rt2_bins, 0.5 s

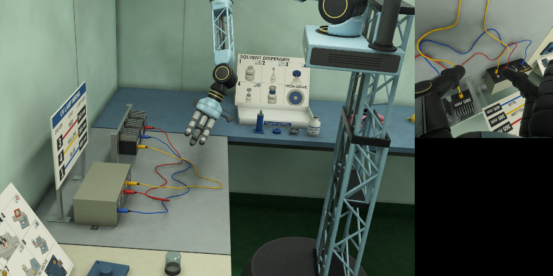R 545 157 163, 33 46 -83, -14 89 43, 70, tips 0 -47 174, 30 119 162, 0 46 177, -30 125 157. Camera 289 1747 898, 12 -91 -41, -99 -15 6

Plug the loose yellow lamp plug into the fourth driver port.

1 128 128 128 128 128 128 138 128 128 128 128 128 128 128 128 128 128 128 128
